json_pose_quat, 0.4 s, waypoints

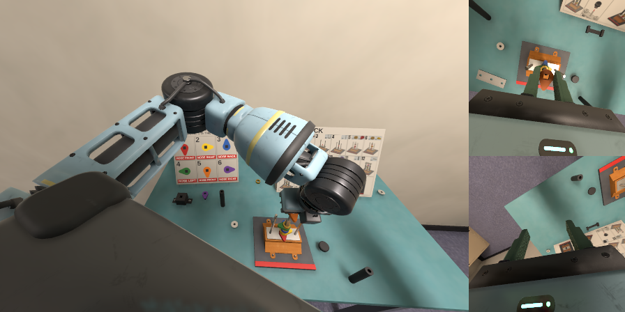R 446 -345 319, 0 0 -100, -18 98 0, 70. L 377 0 201, 31 14 -94, 41 -91 0, 26. Base. Camera 93 39 597, 68 35 -65, 46 -89 0
{"right": {"position": [0.446, -0.345, 0.319], "rotation": [0.002, 0.088, -0.996, 0.000], "gripper": 0.070}, "left": {"position": [0.377, 0.000, 0.201], "rotation": [0.037, -0.962, -0.208, -0.171], "gripper": 0.026}, "base": [0.000, 0.000, 0.000]}

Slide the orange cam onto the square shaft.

{"left": {"position": [0.380, 0.001, 0.172], "rotation": [0.041, -0.963, -0.208, -0.168], "gripper": 0.021}}
